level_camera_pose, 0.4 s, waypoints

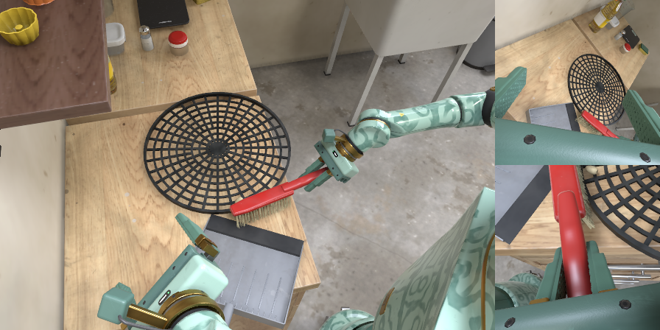R 168 888 530, -67 68 -30, -41 0 91, 22. L -112 525 195, -44 53 72, 64 -38 67, 110. Camera 1817, 2 84 55, 100 -2 0
R542722382433568470459500591022 L472631299456553572564462567110

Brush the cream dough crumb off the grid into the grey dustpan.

R539723390432567470459500591000
